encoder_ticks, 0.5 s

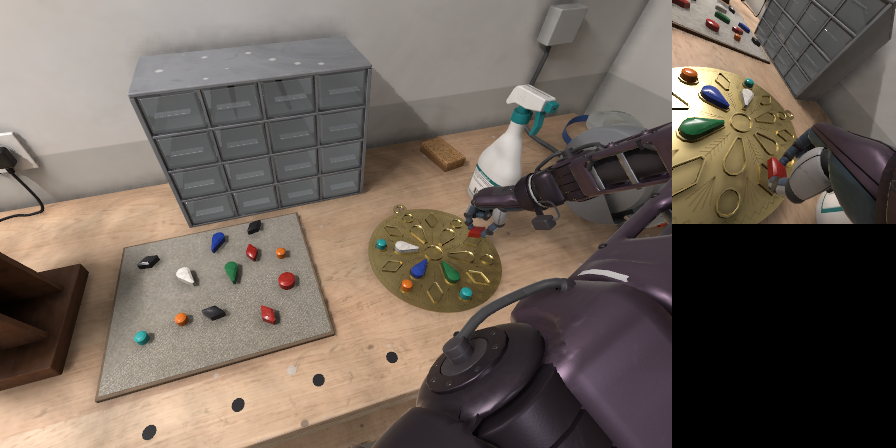R joints 27 115 -84 90 11 28 78, 243 -571 923, 0 0 -100, 100 9 0, 6, tips 13 27 104, 13 55 105, 5 38 53, -8 35 48, -18 35 43. Torso joints 685. Base. Head -43 46. Camera 108 -59 1407, 51 -47 -72, -68 -73 0
2351,3356,1088,3071,2176,2371,2935,6,13,27,104,13,55,105,5,38,53,-8,35,48,-18,35,43,685,0,0,2048,1558,2572

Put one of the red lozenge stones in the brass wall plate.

2367,3320,1062,3046,2184,2363,2907,0,14,42,99,15,40,100,5,37,53,-9,35,48,-18,35,43,685,0,0,2048,1560,2572
